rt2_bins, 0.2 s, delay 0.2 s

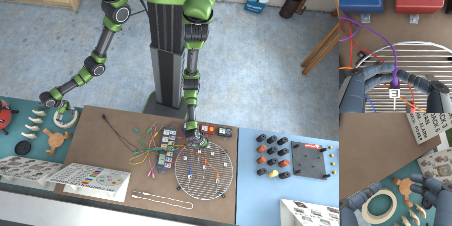R 611 -471 1017, 40 16 -90, 90 -21 37, 55, tips 0 -36 134, 12 36 135, -12 36 135. L 470 435 924, -3 0 -100, -9 100 0, 3, tips 0 10 126, 12 -10 130, -12 -11 131. Base. Camera 915 371 2389, -39 -14 -91, -33 95 0

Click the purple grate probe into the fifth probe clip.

0 128 128 128 128 128 128 143 128 128 128 128 128 128 128 128 128 125 128 127 128 129 128 255 128 134 131 128 122 130 128 122 130 128 128 128
